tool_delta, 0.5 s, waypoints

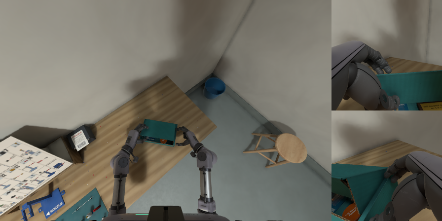R 79 775 117, -74 66 11, 7 -8 99, 77, tips 15 1 125, 25 93 125, 5 93 125, -11 40 66, -27 38 60. L -122 739 137, 60 70 39, 8 43 -90, 47, tips 15 -19 124, 23 -78 125, 5 -84 125, -12 -42 57, -27 -39 52. Base. Head 0 69. Camera 851, 0 93 36, 100 0 0

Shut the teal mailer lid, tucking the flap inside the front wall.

R495496504502499503498t499501499i499495501m500500500r500500500l500500500 L499501502498500499486t500499500i500503499m500502500r500500500l500499499 B500500500 E500500
